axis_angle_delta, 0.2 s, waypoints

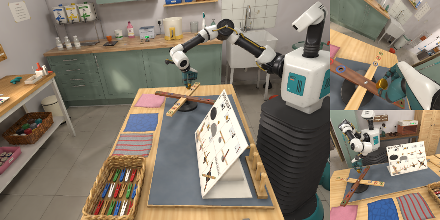R 406 -489 184, 0 0 -100, -89 -47 0, 15, tips 16 27 124, 16 68 126, 6 45 62, -10 43 56, -22 42 51. Base. Camera 1118 564 770, -38 -77 -51, -86 50 -10

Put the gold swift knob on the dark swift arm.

position: 0.1 -0.3 -0.2; rotation: -0.05 -0.01 1.00 8.0; gripper: 0.0; thumb: 0.1 2.0 -0.6; index: 0.2 -2.1 -0.7; middle: 0.0 0.0 0.0; ring: 0.0 0.0 0.0; little: 0.1 -0.1 0.1
base: 0.0 0.0 0.0
